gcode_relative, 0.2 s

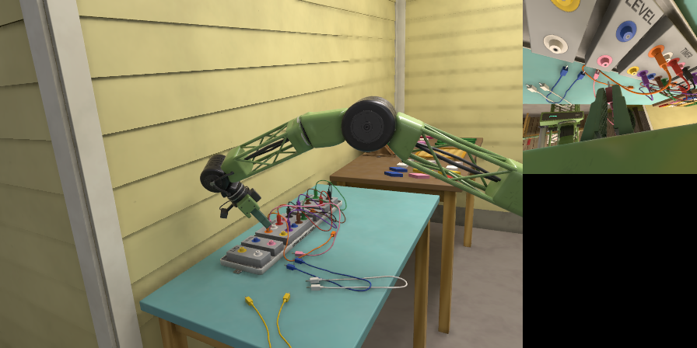R 994 109 923, -41 -43 -80, 71 -70 2, 11. Base. Camera 356 1053 1400, 55 -80 -26, -83 -55 -8

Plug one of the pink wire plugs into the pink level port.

G91 G1 X-0.7 Y-0.5 Z-20.1 A-0.3 B1.3 C0.1 S0.0
